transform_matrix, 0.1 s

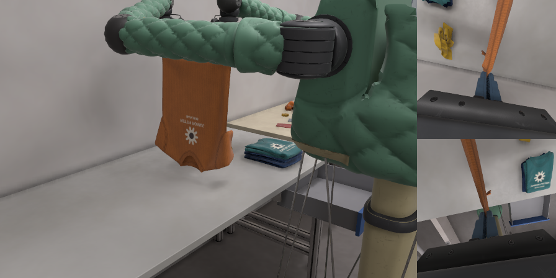R 543 -68 1303, 0 0 -100, 0 -100 0, 4. L 880 -67 1304, 0 0 -100, 0 100 0, 4. Base. Camera -352 1113 1473, 61 -73 -31, -77 -64 0
right matrix: 1.000 0.003 0.003 0.543 0.003 -1.000 0.005 -0.068 0.003 -0.005 -1.000 1.303; gripper: 0.004
left matrix: -1.000 0.001 -0.001 0.880 0.001 1.000 0.003 -0.067 0.001 0.003 -1.000 1.304; gripper: 0.004
base: 0.000 0.000 0.000

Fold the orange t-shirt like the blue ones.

right matrix: 1.000 0.003 0.002 0.543 0.003 -1.000 0.001 -0.100 0.002 -0.001 -1.000 1.304
left matrix: -1.000 0.002 0.001 0.879 0.002 1.000 0.000 -0.099 -0.001 0.000 -1.000 1.305
